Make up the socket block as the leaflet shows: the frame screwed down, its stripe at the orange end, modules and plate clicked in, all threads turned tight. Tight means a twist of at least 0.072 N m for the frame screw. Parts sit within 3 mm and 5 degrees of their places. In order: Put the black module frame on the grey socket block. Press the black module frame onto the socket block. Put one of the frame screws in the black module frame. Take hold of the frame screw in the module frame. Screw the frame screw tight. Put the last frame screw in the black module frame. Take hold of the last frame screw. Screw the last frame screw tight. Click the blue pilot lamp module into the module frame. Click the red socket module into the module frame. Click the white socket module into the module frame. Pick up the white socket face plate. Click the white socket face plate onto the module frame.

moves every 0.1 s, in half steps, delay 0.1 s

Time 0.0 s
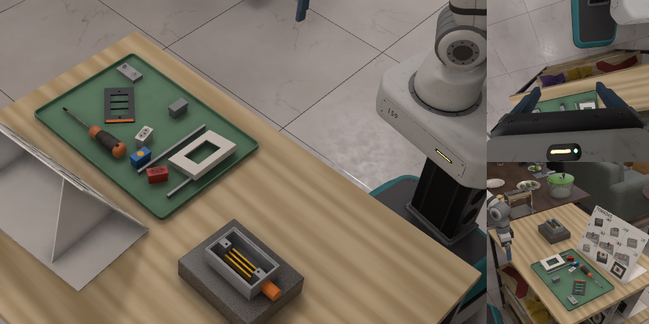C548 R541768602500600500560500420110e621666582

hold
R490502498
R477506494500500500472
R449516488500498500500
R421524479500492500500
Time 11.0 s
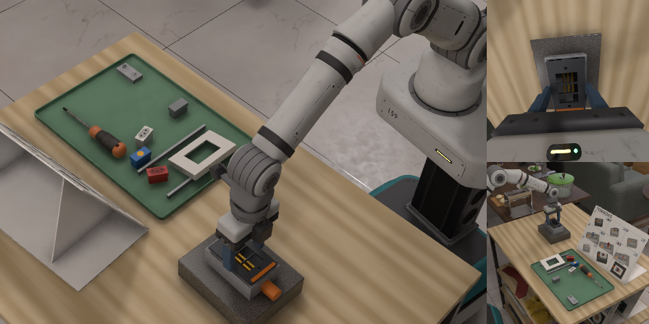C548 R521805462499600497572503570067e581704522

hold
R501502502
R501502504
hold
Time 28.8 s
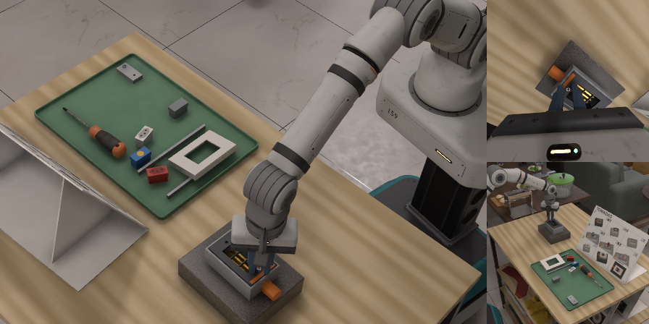C548 R528805455500600500400500494016e584705518

R500500500500388500500
R500500500500388500500
R500498502500388498500
R500500502500388498500
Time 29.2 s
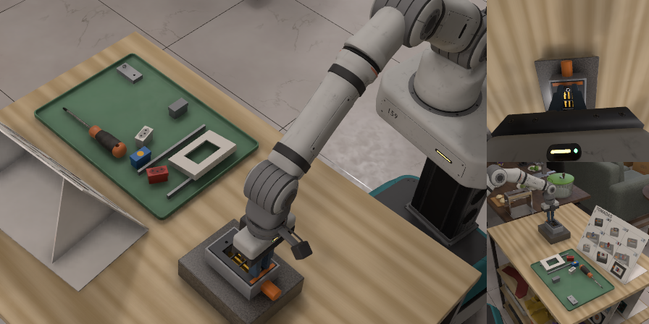C548 R528805455500600500437500422016e584705518

R500500500500388500500
R500500500500388500500
R502498500500388500500
R500500500500388500500
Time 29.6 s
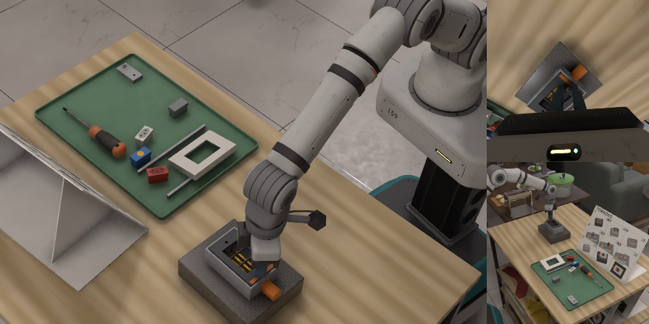C548 R528805455500600500515500401016e583705518

R500500500500388500500
R500500500500388500500
R500498500500388500500
R500498500500388500500
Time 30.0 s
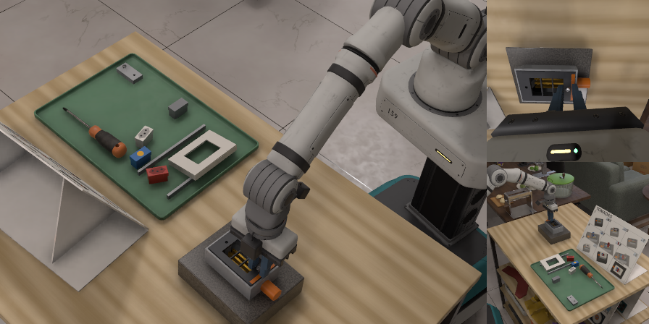C548 R528805455500600499583500444016e583705518

R500500500502388500500
R500500502502388500500
R502500500500388500500
R502498500500388500500
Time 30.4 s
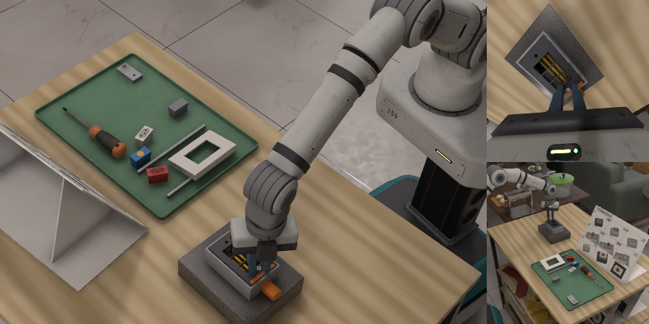C548 R528805455500600500597500523016e583706518

R500500500500388500500
R500500500500388500500
R500500500500390500500
R500498500500388500500
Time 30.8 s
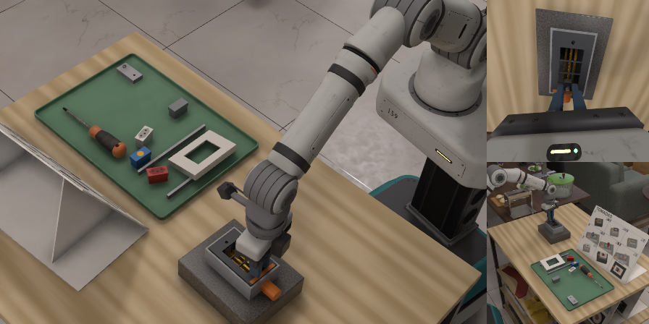C548 R528805455500600500548500587016e584705518

R500498500500388500500
R500500502500392500500
R500500502500408500500
R500500500500432500500
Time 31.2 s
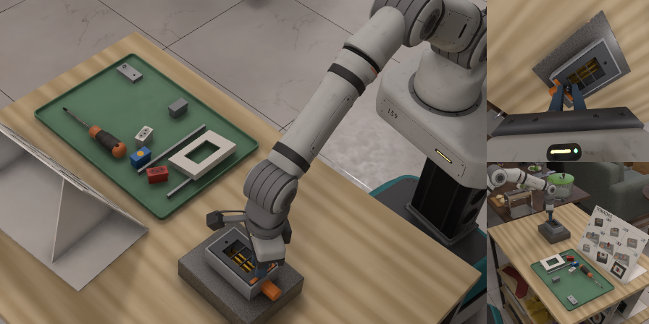C548 R528805455500600500470500595016e584705518

R500500500500462500500
hold
hold
R500498500500500500484
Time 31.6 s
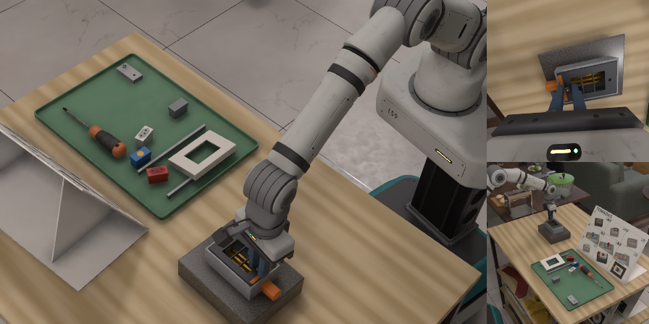C548 R528805456500600500440500580016e583705518

hold
hold
hold
hold
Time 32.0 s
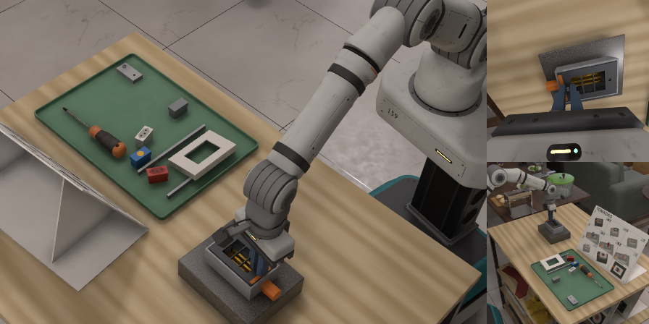C548 R528805455500600500440500580008e584705518

hold
R500500500500528500500
R500500500500560500500
R500500500500586500500
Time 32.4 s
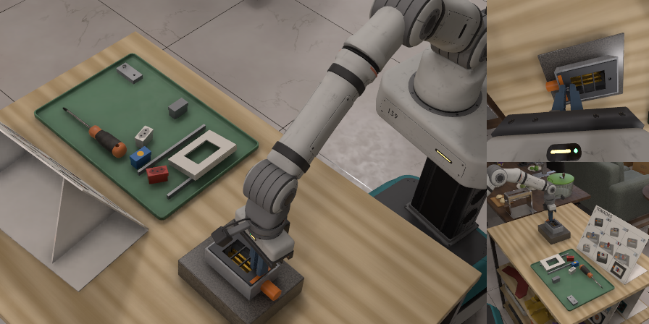C548 R528805455500600500447500585008e583705518

R500500500500602500500
R500500500500610500500
R500500500500612500500
R500500500500612500500
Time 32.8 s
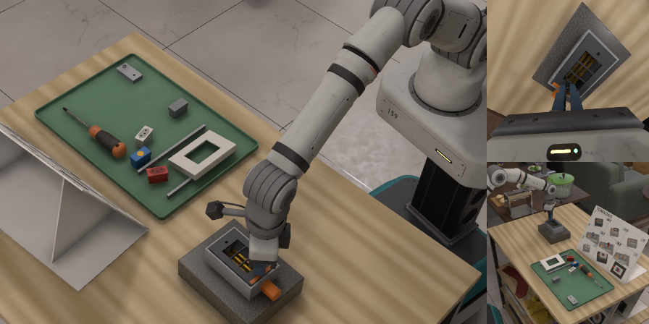C548 R528805455500600499515500599008e583705518

R500500502500612500500
R500500502500612500500
R500500502502612500500
R501500502502612500500
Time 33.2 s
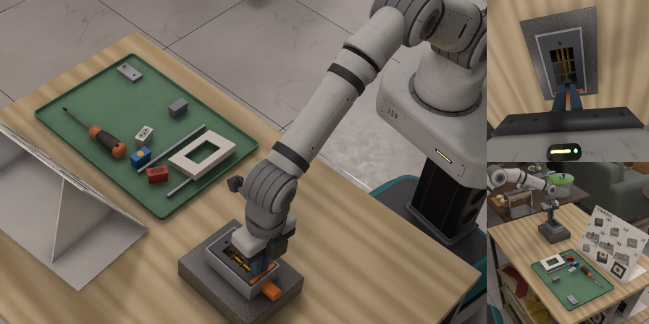C548 R528805455500600499583500556008e583705518

R501500502500612500500
R501500502500612500500
R501500502500612500500
R501500502500612500500
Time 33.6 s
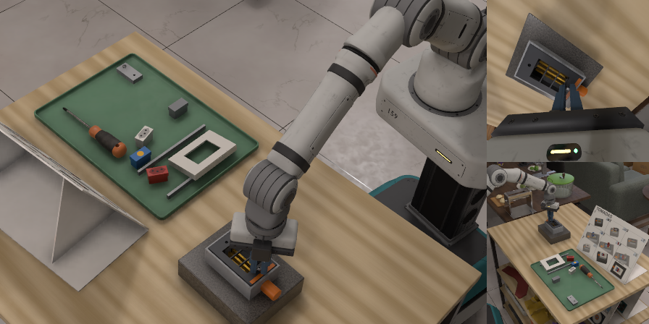C548 R528805455500600499597500477008e584705518

R501500502500612500500
R502500500500612500500
R502500500500612500500
R502500500500612498500
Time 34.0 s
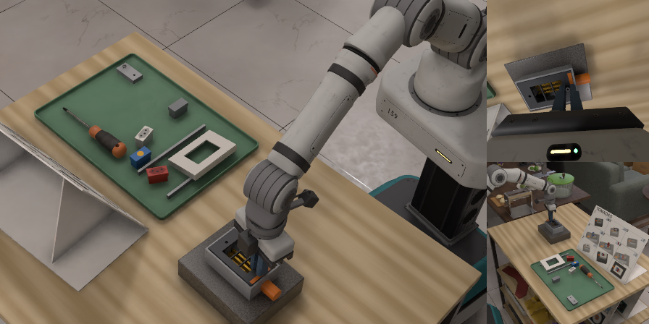C548 R528805455500600500549500413008e584705518

R502500500500612498500
R502500500500612500500
R502500500500612500500
R502500500500612500500
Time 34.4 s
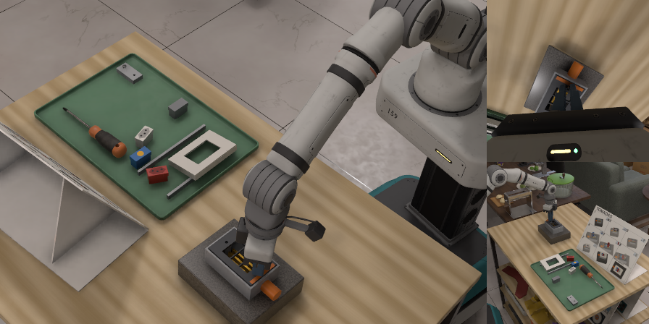C548 R528805455500600500468500405008e583706518

R502500500500612500500
R502500500500612500500
R502500500500612500500
R502500500500612500500
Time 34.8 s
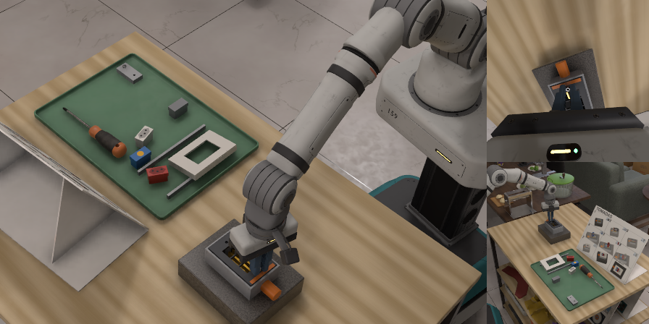C548 R528805455500600500409500459008e583706518

R502500500500608500500
R502500500500592500500
R502500500500570500510
R502500500500538500508
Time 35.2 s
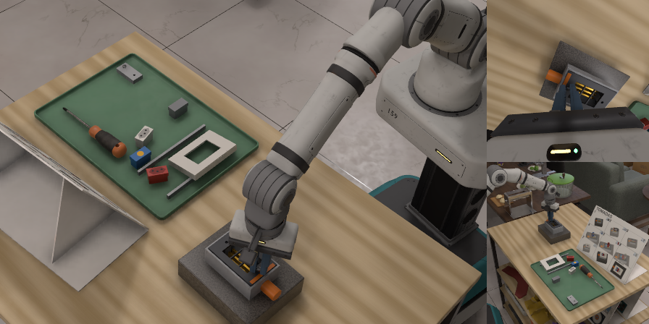C548 R528805455500600500406501534008e583706518

hold
hold
R498498500500500500500
hold
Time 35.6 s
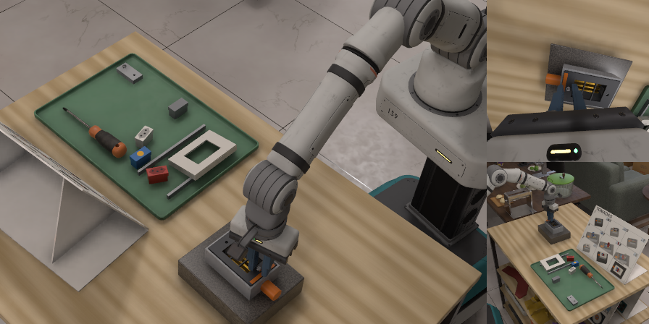C548 R528805455501600500413501549016e583706518

R500500502
hold
hold
hold
